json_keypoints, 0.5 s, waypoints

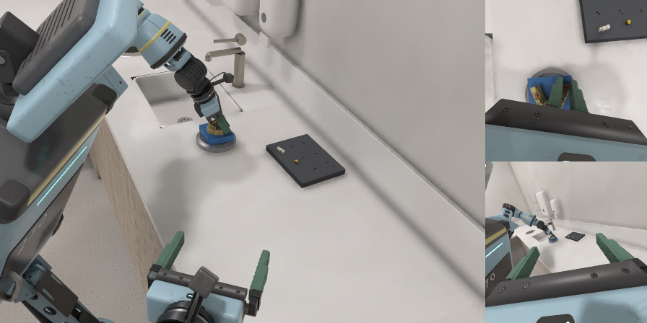R 488 -151 400, 3 100 -7, 100 -3 1, 110. L 297 632 68, 45 19 -87, 38 -93 0, 15. Base. Camera 604 -612 917, -16 78 -61, 97 23 5
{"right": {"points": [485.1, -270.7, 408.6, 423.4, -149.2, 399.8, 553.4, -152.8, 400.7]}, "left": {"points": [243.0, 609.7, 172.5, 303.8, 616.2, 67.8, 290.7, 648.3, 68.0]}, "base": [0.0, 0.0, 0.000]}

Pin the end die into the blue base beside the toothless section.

{"left": {"points": [242.9, 609.7, 165.2, 301.0, 623.0, 60.6, 293.4, 641.5, 60.6]}, "base": [0.1, -0.1, 0.000]}
